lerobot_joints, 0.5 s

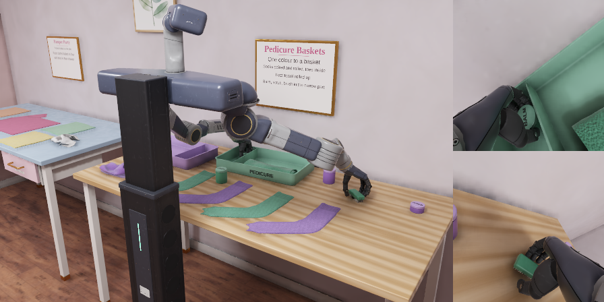R joints 45 66 -93 55 35 -56 70, 636 -399 26, 0 0 -100, 75 -66 0, 48, tips 15 16 124, 21 78 125, 4 79 125, -12 79 122, -28 81 109. L joints 5 59 -10 21 7 -40 3, 754 229 24, 5 0 -100, -100 -6 -5, 44, tips 15 -17 124, 21 -75 125, 4 -77 125, -12 -70 122, -27 -72 109. Torso joints 610. Base. Camera -917 -931 751, 75 58 -32, 60 -80 -2
{"right_j1.pos": 45.4, "right_j2.pos": 66.2, "right_j3.pos": -93.3, "right_j4.pos": 55.4, "right_j5.pos": 35.5, "right_j6.pos": -56.1, "right_j7.pos": 70.2, "right_grip.pos": 50, "right_thumb_x.pos": 14.9, "right_thumb_y.pos": 15.7, "right_thumb_z.pos": 124.0, "right_index_x.pos": 20.9, "right_index_y.pos": 77.9, "right_index_z.pos": 125.3, "right_middle_x.pos": 3.9, "right_middle_y.pos": 78.6, "right_middle_z.pos": 125.1, "right_ring_x.pos": -12.4, "right_ring_y.pos": 79.4, "right_ring_z.pos": 121.9, "right_little_x.pos": -28.0, "right_little_y.pos": 81.0, "right_little_z.pos": 108.9, "left_j1.pos": 4.9, "left_j2.pos": 59.2, "left_j3.pos": -9.7, "left_j4.pos": 21.0, "left_j5.pos": 6.8, "left_j6.pos": -39.7, "left_j7.pos": 3.1, "left_grip.pos": 46, "left_thumb_x.pos": 15.3, "left_thumb_y.pos": -16.8, "left_thumb_z.pos": 124.1, "left_index_x.pos": 21.1, "left_index_y.pos": -75.1, "left_index_z.pos": 125.1, "left_middle_x.pos": 4.4, "left_middle_y.pos": -77.3, "left_middle_z.pos": 125.4, "left_ring_x.pos": -12.1, "left_ring_y.pos": -69.6, "left_ring_z.pos": 121.7, "left_little_x.pos": -27.5, "left_little_y.pos": -72.2, "left_little_z.pos": 109.4, "t1.pos": 609.7, "forward.pos": 0.0, "left.pos": 0.0, "turn_left.pos": 0.0}

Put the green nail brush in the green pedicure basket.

{"right_j1.pos": 45.4, "right_j2.pos": 66.2, "right_j3.pos": -93.3, "right_j4.pos": 55.4, "right_j5.pos": 35.5, "right_j6.pos": -56.1, "right_j7.pos": 70.2, "right_grip.pos": 15, "right_thumb_x.pos": 14.9, "right_thumb_y.pos": 31.1, "right_thumb_z.pos": 124.1, "right_index_x.pos": 20.9, "right_index_y.pos": 65.9, "right_index_z.pos": 125.5, "right_middle_x.pos": 3.9, "right_middle_y.pos": 66.5, "right_middle_z.pos": 125.2, "right_ring_x.pos": -12.4, "right_ring_y.pos": 65.8, "right_ring_z.pos": 122.1, "right_little_x.pos": -27.4, "right_little_y.pos": 67.0, "right_little_z.pos": 109.0, "left_j1.pos": 4.9, "left_j2.pos": 59.1, "left_j3.pos": -9.7, "left_j4.pos": 21.0, "left_j5.pos": 6.8, "left_j6.pos": -39.6, "left_j7.pos": 3.1, "left_grip.pos": 52, "left_thumb_x.pos": 15.2, "left_thumb_y.pos": -12.8, "left_thumb_z.pos": 124.3, "left_index_x.pos": 20.9, "left_index_y.pos": -78.8, "left_index_z.pos": 125.1, "left_middle_x.pos": 4.1, "left_middle_y.pos": -80.8, "left_middle_z.pos": 125.4, "left_ring_x.pos": -12.3, "left_ring_y.pos": -72.7, "left_ring_z.pos": 121.8, "left_little_x.pos": -27.5, "left_little_y.pos": -76.2, "left_little_z.pos": 109.4, "t1.pos": 609.7, "forward.pos": 0.0, "left.pos": -0.2, "turn_left.pos": 0.0}
